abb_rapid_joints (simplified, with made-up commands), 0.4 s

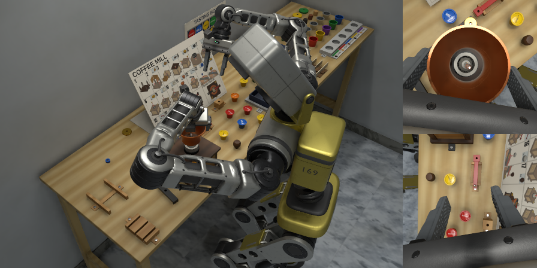R joints 112 72 -89 108 -56 91 -48, 380 -252 265, 0 45 -89, 100 0 0, 57. L joints 119 37 -101 127 -80 57 26, 350 14 210, 20 -41 -89, -91 -42 0, 102. Torso joints 321. Base. Camera -89 894 1140, 30 -65 -70, -91 -41 0
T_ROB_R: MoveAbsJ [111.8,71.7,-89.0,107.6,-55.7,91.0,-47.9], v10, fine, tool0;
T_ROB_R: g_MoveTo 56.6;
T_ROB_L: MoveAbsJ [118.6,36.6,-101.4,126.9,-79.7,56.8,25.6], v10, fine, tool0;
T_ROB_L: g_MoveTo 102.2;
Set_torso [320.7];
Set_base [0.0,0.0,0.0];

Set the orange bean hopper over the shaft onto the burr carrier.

T_ROB_R: MoveAbsJ [111.9,71.6,-89.0,107.6,-55.6,91.1,-47.9], v10, fine, tool0;
T_ROB_L: MoveAbsJ [116.4,35.9,-106.0,128.4,-85.5,52.6,28.1], v100, fine, tool0;
T_ROB_L: g_MoveTo 92.1;
Set_torso [319.7];
